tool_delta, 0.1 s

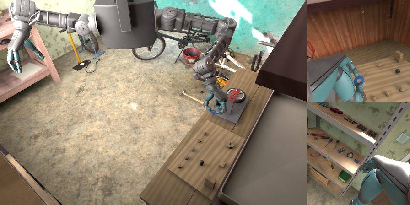R -561 479 757, 12 99 -8, -49 -1 -87, 96, tips 15 -12 123, 21 106 124, 4 106 125, -13 107 122. L 239 737 659, -21 92 -34, -81 3 59, 12, tips 18 -28 107, 18 -64 108, 6 -44 66, -10 -42 58. Base. Camera 882, -4 70 71, 100 6 0

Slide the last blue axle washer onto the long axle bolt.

R500500500500500500500 L461496464499500499497t500498499i501504498m500500500r500500500 B500500500
